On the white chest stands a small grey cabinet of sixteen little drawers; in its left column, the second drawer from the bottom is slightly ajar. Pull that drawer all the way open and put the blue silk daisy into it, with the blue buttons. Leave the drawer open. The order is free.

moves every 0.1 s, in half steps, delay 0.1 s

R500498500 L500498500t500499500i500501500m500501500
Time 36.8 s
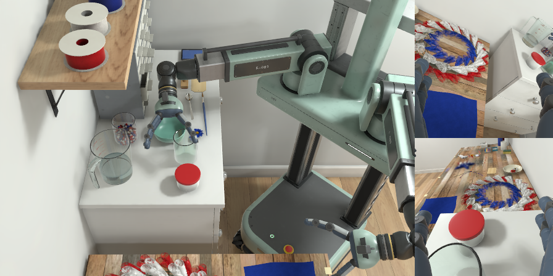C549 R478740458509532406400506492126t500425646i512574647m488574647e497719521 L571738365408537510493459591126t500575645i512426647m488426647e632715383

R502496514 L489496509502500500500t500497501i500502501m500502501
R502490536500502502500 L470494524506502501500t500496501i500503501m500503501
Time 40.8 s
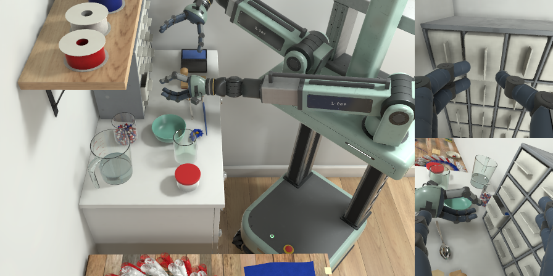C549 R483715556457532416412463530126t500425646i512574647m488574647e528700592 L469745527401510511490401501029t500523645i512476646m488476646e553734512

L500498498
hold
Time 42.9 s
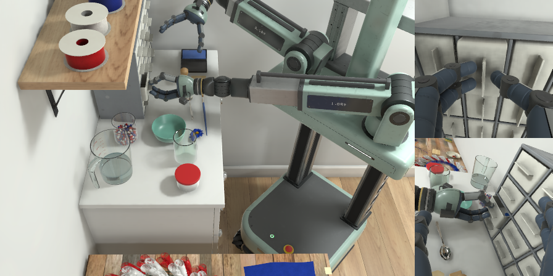C549 R483714556457532416412463530126t500425646i512574647m488574647e528699592 L458745527401510511490401501012t500515645i512485647m488485647e542735513

Lt500495500i500505500m500505500
Li500505500m500505500
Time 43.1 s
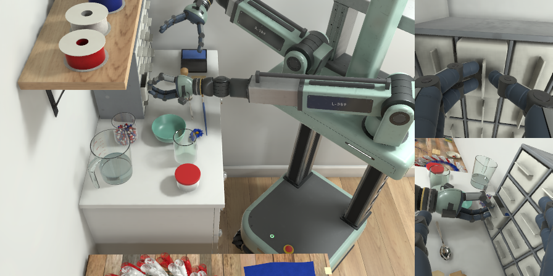C549 R483714556457532416412463530126t500425646i512574647m488574647e528699592 L458745527401510511490401501009t500513645i512488647m488488647e542735513

Lt500495500i500505500m500505500
Lt500495500i500505500m500505500
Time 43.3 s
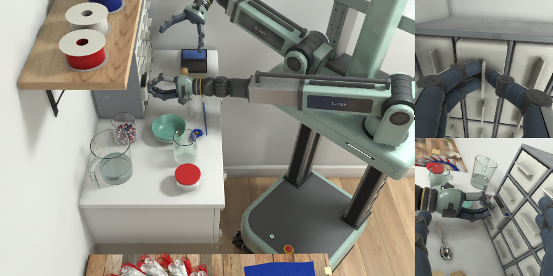C549 R483714556457532416412463530126t500425646i512574647m488574647e528699592 L458745527401510511490401501003t500510645i512490647m488490647e542735513

Lt500495500i500501500m500501500
L504498498t500496498i500504498m500504498
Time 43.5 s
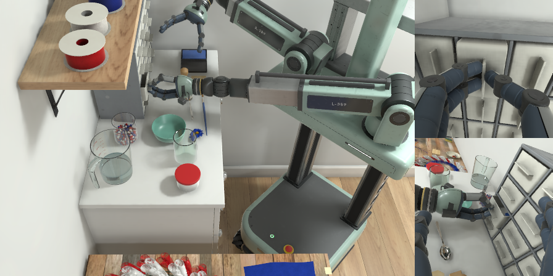C549 R483714556457532416412463530126t500425646i512574647m488574647e528699592 L458745527401510511490401501000t500509646i512491647m488491647e542735513

L518498498t500492495i500508496m500508496
L536498498500502500500t500489493i500511495m500511495
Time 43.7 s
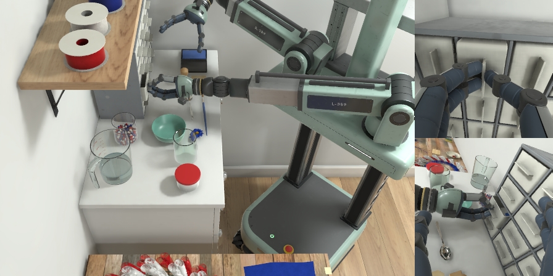C549 R483714556457532416412463530126t500425646i512574647m488574647e528699592 L458745527401510511490401501000t500508646i512491647m488491647e542735513

L562498499500504500500
R502498498 L582498499502506500500t500489495
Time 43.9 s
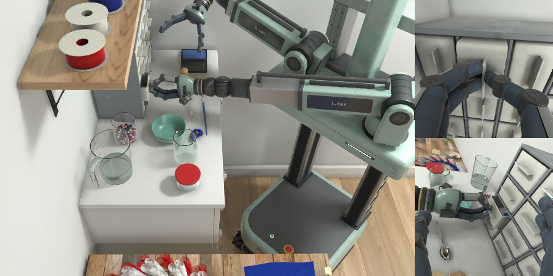C549 R483714556457532416412463530126t500425646i512574647m488574647e528699592 L462745527401510512490401502000t500507645i512492646m488492646e546734512

L594498497502506500500
L596496497500506498500
